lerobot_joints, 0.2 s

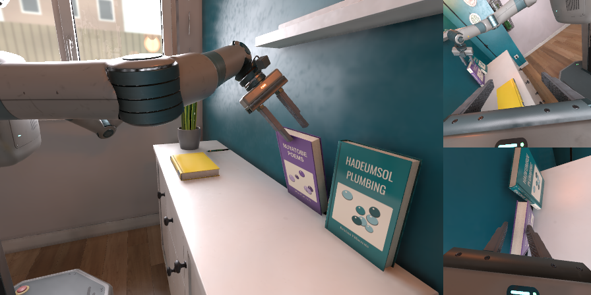R joints 91 33 -77 80 -134 94 139, 846 -321 236, 57 -38 -73, -79 0 -62, 50. L joints 35 46 2 110 122 -98 114, 489 264 252, -4 -91 -41, -88 22 -41, 128. Torso joints 602. Camera 426 -832 361, 35 90 -27, 93 -36 2
{"right_j1.pos": 90.7, "right_j2.pos": 32.7, "right_j3.pos": -76.7, "right_j4.pos": 80.2, "right_j5.pos": -134.4, "right_j6.pos": 93.5, "right_j7.pos": 138.5, "right_grip.pos": 39, "left_j1.pos": 35.3, "left_j2.pos": 46.2, "left_j3.pos": 2.5, "left_j4.pos": 110.1, "left_j5.pos": 121.5, "left_j6.pos": -97.7, "left_j7.pos": 114.2, "left_grip.pos": 100, "t1.pos": 602.3}

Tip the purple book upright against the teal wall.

{"right_j1.pos": 92.5, "right_j2.pos": 25.7, "right_j3.pos": -80.6, "right_j4.pos": 68.6, "right_j5.pos": -134.7, "right_j6.pos": 98.7, "right_j7.pos": 133.9, "right_grip.pos": 39, "left_j1.pos": 35.3, "left_j2.pos": 46.2, "left_j3.pos": 2.5, "left_j4.pos": 110.1, "left_j5.pos": 121.6, "left_j6.pos": -97.7, "left_j7.pos": 114.2, "left_grip.pos": 100, "t1.pos": 602.3}
